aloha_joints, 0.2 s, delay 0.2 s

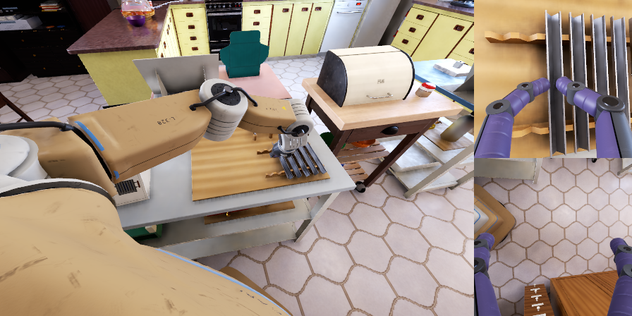R joints 37 127 15 138 -69 47 -162, 247 -378 433, 42 11 -90, 64 -74 21, 126, tips 0 -74 146, 0 74 147. L joints 82 -2 -112 43 -58 -19 -84, 592 176 67, 47 20 -86, 69 -69 22, 6, tips 0 12 146, 0 -11 146. Torso joints 544. Base. Head 34 49. Camera 82 42 611, 54 37 -75, 56 -83 0
[1.439, -0.035, -1.959, 0.748, -1.020, -0.334, -1.472, 0.05, 0.000, 0.012, 0.146, 0.000, -0.011, 0.146, 0.649, 2.221, 0.267, 2.401, -1.198, 0.827, -2.832, 1.00, 0.000, -0.074, 0.146, 0.000, 0.074, 0.147, 0.544, 0.000, 0.000, 0.000, 0.600, 0.850]

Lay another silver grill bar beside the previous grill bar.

[1.439, -0.026, -1.959, 0.758, -1.017, -0.336, -1.472, 0.04, 0.000, 0.011, 0.145, 0.000, -0.010, 0.146, 0.649, 2.221, 0.267, 2.401, -1.198, 0.827, -2.832, 1.00, 0.000, -0.074, 0.146, 0.000, 0.074, 0.147, 0.544, 0.000, 0.000, 0.000, 0.599, 0.850]
